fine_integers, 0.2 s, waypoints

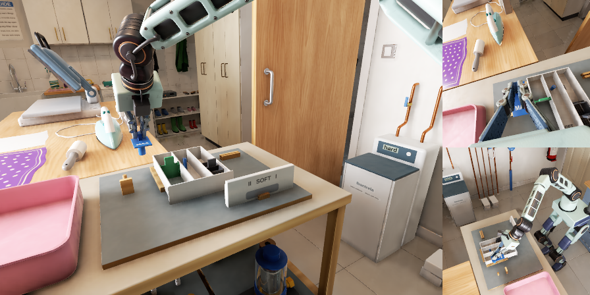R 759 170 164, 65 -8 -75, -13 -99 -1, 9. Base. Camera 94 332 348, 79 -50 -35, -55 -84 -4
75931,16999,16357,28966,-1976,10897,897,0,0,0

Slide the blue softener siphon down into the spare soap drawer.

75264,11973,16357,28972,-1983,10848,36,1,3,0
